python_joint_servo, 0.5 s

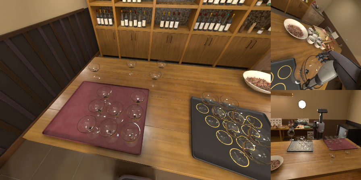R joints 134 58 40 37 -94 -74 45, 481 -641 1184, 0 0 -100, 30 -96 0, 81, tips 8 -7 104, 18 88 103, 3 89 103, -11 87 101. Torso joints 825. Base. Camera 129 4 1498, 69 9 -72, 13 -99 0
arm.servo_j([2.340, 1.009, 0.696, 0.642, -1.644, -1.293, 0.787])
arm.gripper.move(0.081)
arm.move_thumb(0.008, -0.007, 0.104)
arm.move_index(0.018, 0.088, 0.103)
arm.move_middle(0.003, 0.089, 0.103)
arm.move_ring(-0.011, 0.087, 0.101)
torso.move(0.825)
base.move(0.000, 0.000, 0.000)

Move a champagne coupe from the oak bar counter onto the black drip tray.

arm.servo_j([2.343, 1.009, 0.695, 0.644, -1.646, -1.295, 0.788])
arm.gripper.move(0.067)
arm.move_thumb(0.008, 0.005, 0.106)
arm.move_index(0.018, 0.084, 0.104)
arm.move_middle(0.003, 0.085, 0.103)
arm.move_ring(-0.010, 0.083, 0.102)
base.move(-0.009, -0.014, -0.059)
